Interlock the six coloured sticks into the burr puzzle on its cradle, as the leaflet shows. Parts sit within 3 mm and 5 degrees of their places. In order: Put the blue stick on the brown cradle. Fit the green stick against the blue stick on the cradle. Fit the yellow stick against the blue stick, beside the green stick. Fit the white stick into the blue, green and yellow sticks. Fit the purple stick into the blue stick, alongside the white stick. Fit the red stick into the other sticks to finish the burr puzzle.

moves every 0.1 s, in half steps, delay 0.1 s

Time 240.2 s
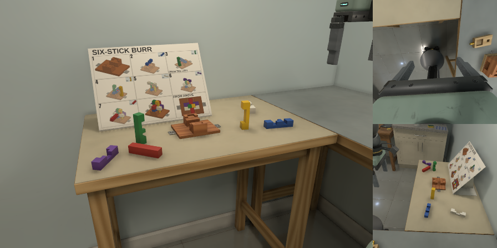C522 R591522394500600500595500531110e600425313

hold
R498498508500506500500
R496498518500516500500
R489510536500532500500
R484532560500552500460
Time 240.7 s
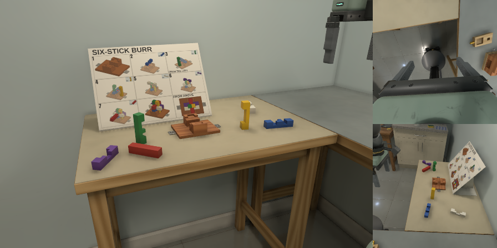C522 R590523398500600500598500518110e600426317

R479550577500564500460
R478560583500570500463
R478566581500570500500
R478570581502570500500
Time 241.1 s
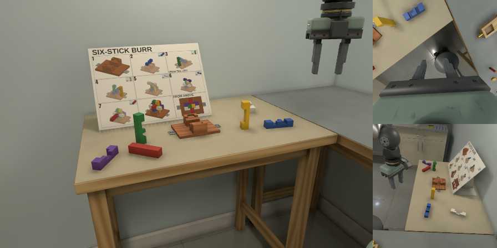C522 R585535416500600499595500468044e597433338

R477570581502570500500
R477572579502570500500
R479576579502568500500
R479576579502566500500
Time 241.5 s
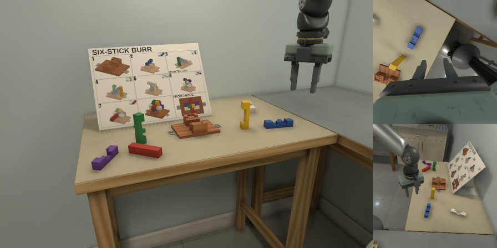C522 R581549431500600499570500429044e592441352

R477578577502566500500
R478582573502564500500
R484574560500552500500
R490560543500536500500
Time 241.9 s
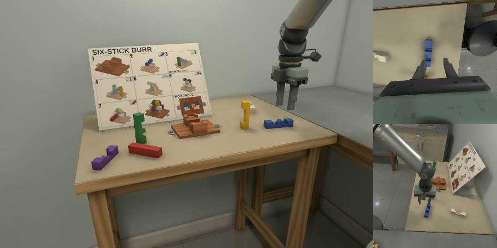C522 R576567447500600499529499404044e584458369

R494538525502522500500
R498520510
hold
R500502500
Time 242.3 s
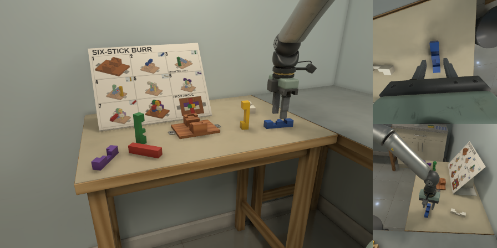C522 R575574451500600500515500401044e581467375

hold
hold
hold
R500510498
R501524496
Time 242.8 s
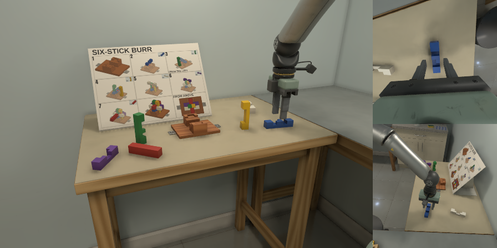C522 R575574452500600500515500401044e581467375

R500536498
R500538500
R500526500
R500512500
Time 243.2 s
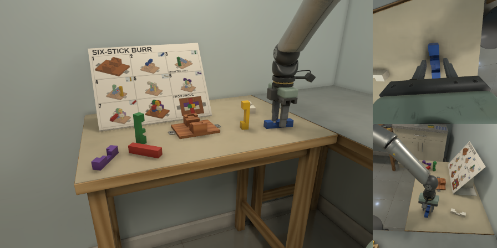C522 R575582451500600500515500401044e580471378

R500504500
hold
hold
R500500500500500500469
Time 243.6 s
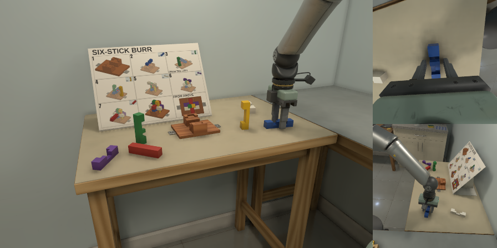C522 R575583451500600500515500401044e580471378

hold
hold
hold
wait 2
R499482494
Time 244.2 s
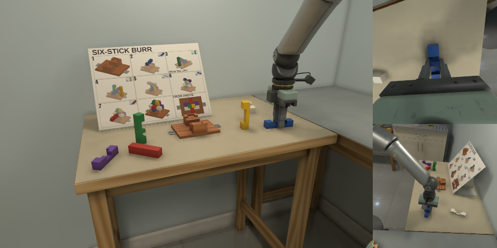C522 R575583451500600500515500401023e580471378

R499462485
R492434475500490500500
R478412472500476500500
R452410476500458500500
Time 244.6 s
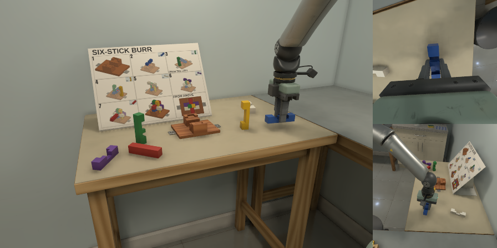C522 R574572447499600500521500402023e580461371

R431426486499440498500
R416448498499428498500
R406466504500424500500
R403484510500424502500
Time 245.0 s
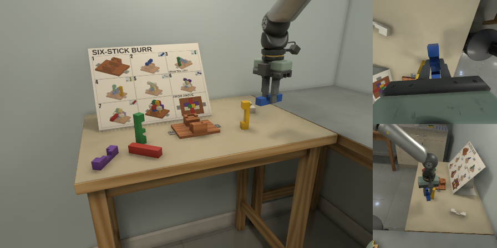C522 R560558445500600500558500418023e578457367

R400494513500424500500
R399504517500426500500
R399512517500426500500
R397520517500428500500
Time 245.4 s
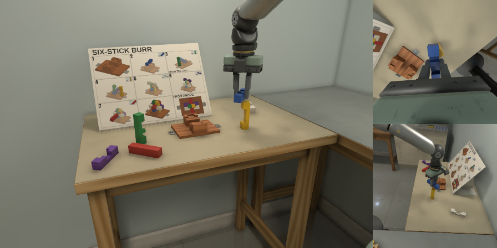C522 R536556447500600500595500470023e570467372

R396528514500432500500
R397540510500438502500
R402548507501446502500
R422546500502466500500
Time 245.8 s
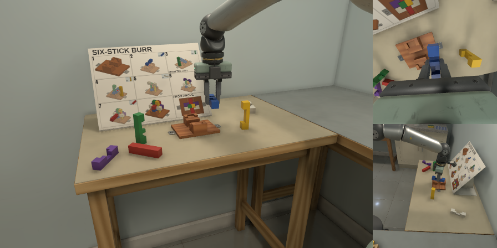C522 R513564450500600499598500520023e559485377

R448540496502486500500
R474526496500496500500
R490512498
hold
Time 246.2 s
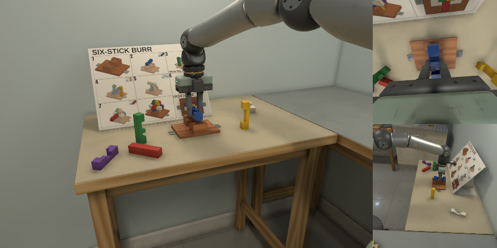C522 R503571449501600500595500531023e554493377

hold
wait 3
R502500499
R505500497
R502502499
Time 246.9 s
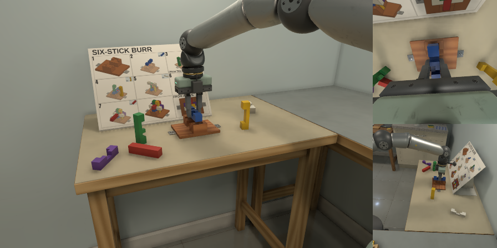C522 R503571449500600500595500531023e554492377

R500506500
R500510500
R500510500
R500510500
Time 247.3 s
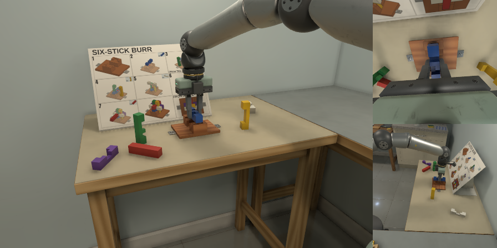C522 R503573448500600500595500531023e554493377

R500508500
R500506500
R500504500
hold
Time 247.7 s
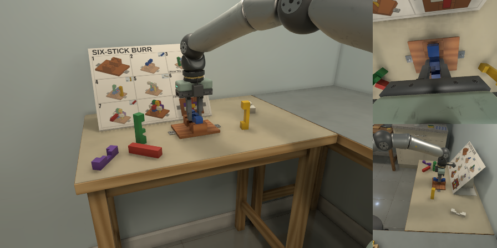C522 R503574449500600500595500531023e554493377

hold
R500500500500500500521
hold
hold
hold
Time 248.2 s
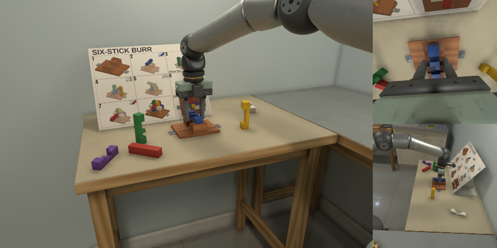C522 R503574449500600500595500531044e554493377

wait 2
R500484500
R498464500500498500500
R489446493502494500500
R473440483502490500500
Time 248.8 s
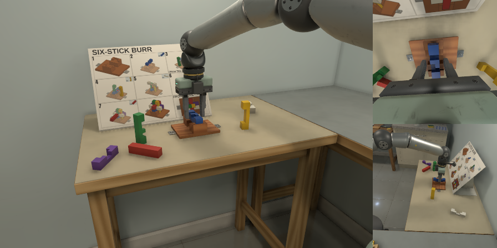C522 R503570449500600500595500531044e554491377

R442440466503480503500
R415448453507470504500
R402458444509464504500
R399468443509462504500
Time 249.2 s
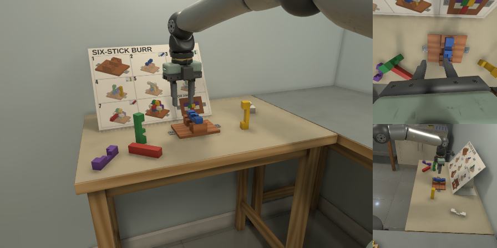C522 R489557440498600504588500548044e548483369

R397478442507462506500
R399490443507464506500
R420504456505470505500
R445514472503480503500
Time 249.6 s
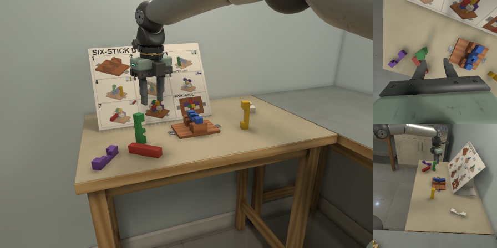C522 R467553427492599508571500571044e539486363

R472516489501490502500
R489510495
hold
hold
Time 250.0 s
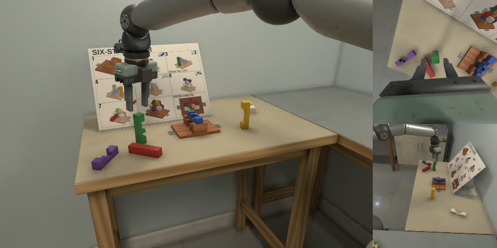C522 R462555424490599509566500575044e537488362

hold
hold
hold
R502512500500502500500
R504526501
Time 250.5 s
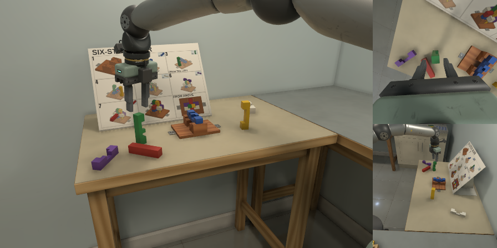C522 R462555424490599508566500575044e537488362

R501538502500502500500
R499540504
R497528503
R498512501
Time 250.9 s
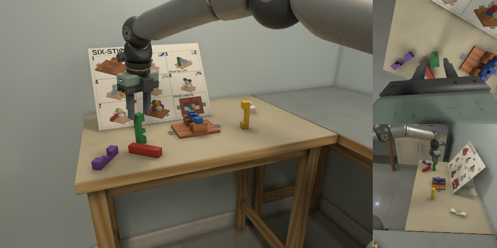C522 R462563425490599509567500574044e537491363

hold
hold
R500500500500500500468
hold
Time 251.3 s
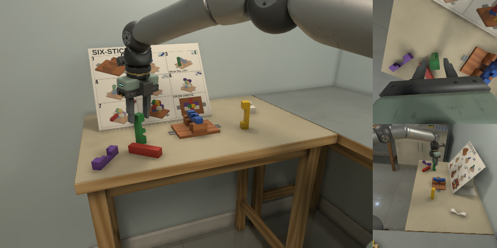C522 R462564425490599509567500574044e537492363

hold
hold
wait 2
R505486495
R512472495500502500500
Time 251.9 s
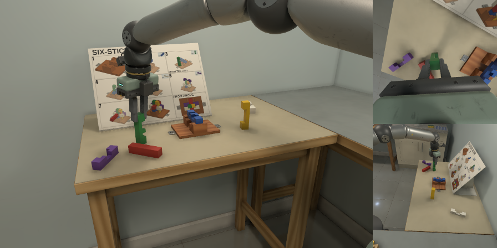C522 R462564425490599509567500574023e537492363

R533458510500514500500
R555458530500528500500e536456511
R574468551500542500500
R586484564500548500500
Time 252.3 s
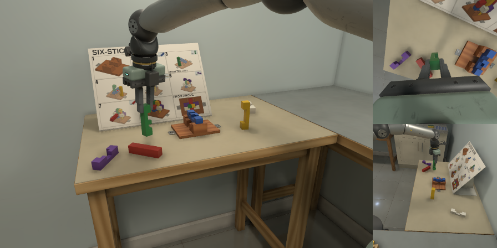C522 R471556429491599510577500564023e544482365

R587502566498548500500
R586512564500542500500
R567526547500528500500
R545530525500514498500
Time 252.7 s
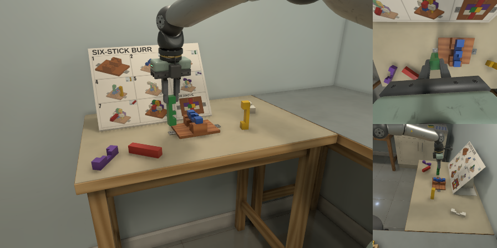C522 R487556442495599512593500537023e550481369

R524522512
R511510505
R504504501
hold
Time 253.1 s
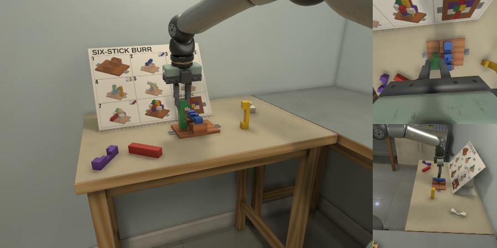C522 R494561446496599512595500531023e552481371

hold
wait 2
R502500500
R506504501
R509504504
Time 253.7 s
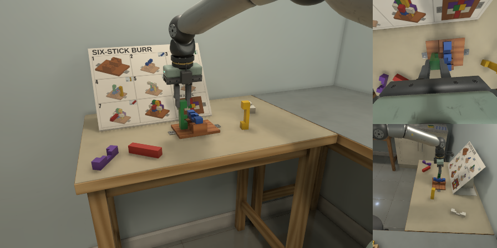C522 R494561446496599512595500531023e552481371

R509502504
R510502502
R510502502
R510500502
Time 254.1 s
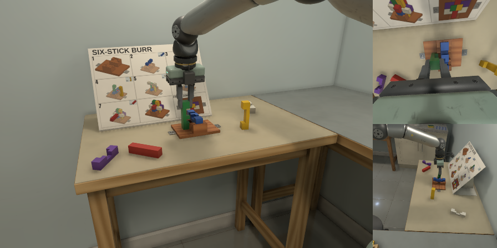C522 R496562447496599512595500531023e553480371

R510500502
R510500502
R509500504
R509500504
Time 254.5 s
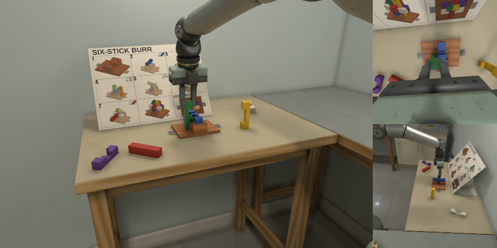C522 R498562447496599512595500531023e554479371

R510500502
R510500502
hold
R502500500
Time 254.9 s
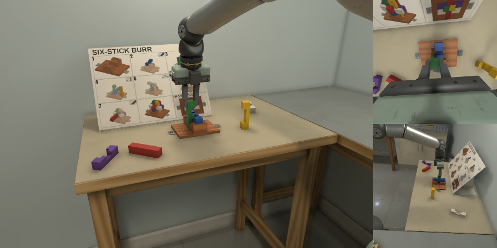C522 R500562448496599512595500531023e556479372

hold
hold
R500500500500500500521
hold
hold
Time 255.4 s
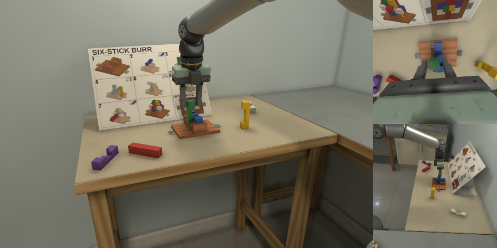C522 R500562448496599512595500531044e556478372

hold
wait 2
R500484498
R503466497500498500500
R514452495500490500500
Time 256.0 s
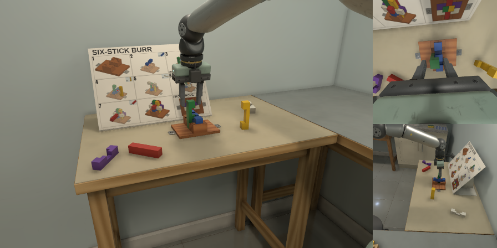C522 R500559448496599512595500531044e556478371

R528450496498478500500
R552460498494456499500
R574474501495436497500
R586486502495426497500
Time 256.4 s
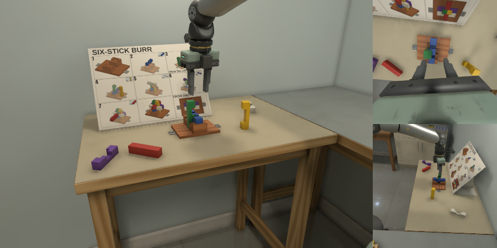C522 R509550447494599509584500554044e562471371

R586494502493424494500
R587502504496424493500
R589506505496422493500
R589510505498424493500
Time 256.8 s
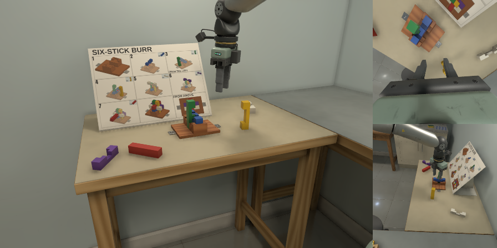C522 R528549448495600503541500591044e577466373

R583520506498428493500
R565524505499442494500
R542526504499462496500
R522520501499480498500
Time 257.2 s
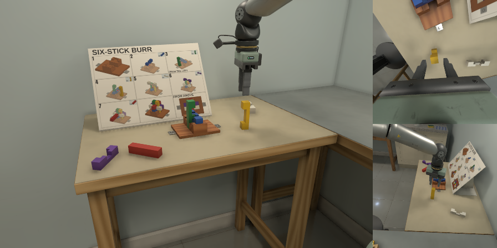C522 R544553450499600500493500600044e587465375

R508512500
R500504500
hold
hold
hold
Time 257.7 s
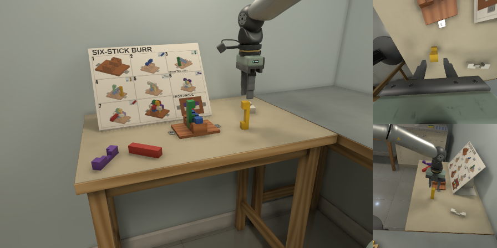C522 R546556450500600499488501599044e589466376

hold
R500512498502502500500
R501524496502504500500
R500534498e506514510
R500540498
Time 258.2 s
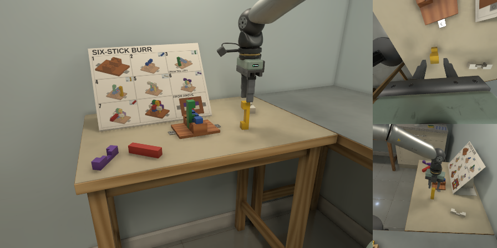C522 R546559449500600500489500599044e589466377

R500530500
R500512500
hold
hold
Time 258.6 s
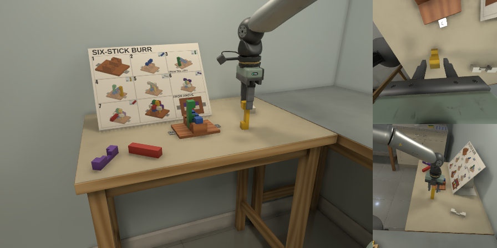C522 R546564449500600500490500599044e590469378

R500500500500500500469
hold
hold
hold
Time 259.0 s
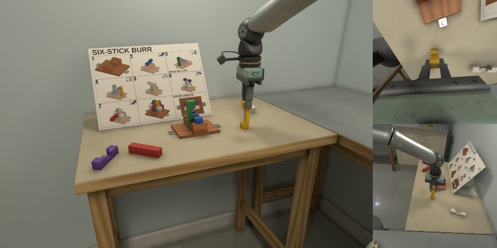C522 R546564449500600500490500599023e590469378

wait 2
R500488500
R496476501
R477470503500496500500
R453470507500490500500
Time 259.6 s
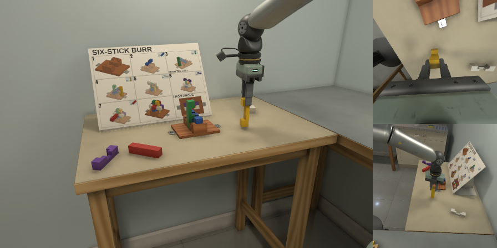C522 R544560449500600500488500599023e589468378

R425478513498484500500
R406488514500480500500
R400498513500478500500
R407504511500482500500
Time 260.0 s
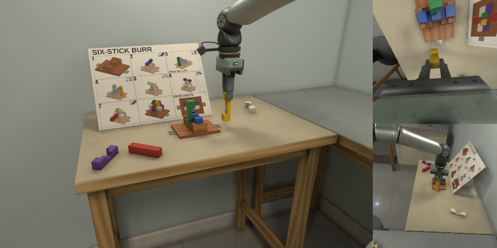C522 R528557452500600500476500597023e580474380

R431516506500488500500
R455524499
R478516497
R490508498502500500500
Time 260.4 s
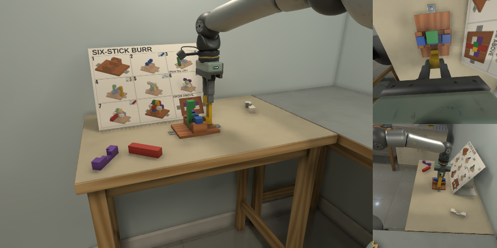C522 R514561452500600499469501595023e568486381

hold
R500502500
hold
hold
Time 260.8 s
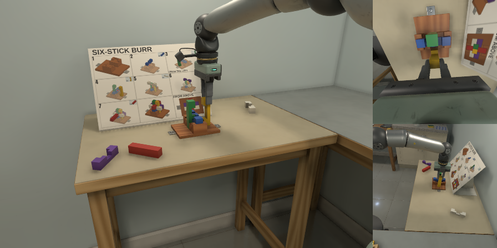C522 R514561452500600500469500595023e568485381

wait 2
R496504499
R492508498
R490506498
R491502496
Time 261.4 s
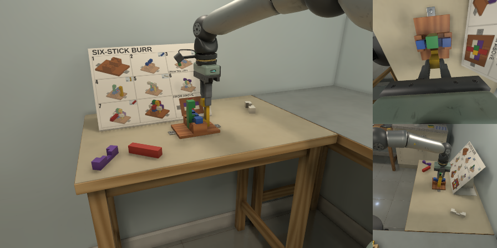C522 R513562452500600500469500595023e567486381

R489502495
R488502497
R488502497
R488502497
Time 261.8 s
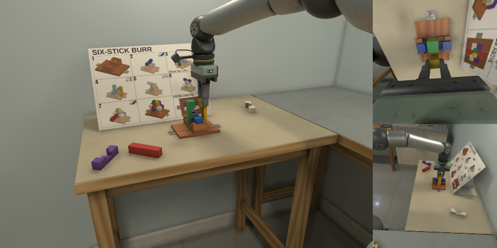C522 R511562451500600500469500595023e566486381

R489502495
R490502498
R490502498
R488502497
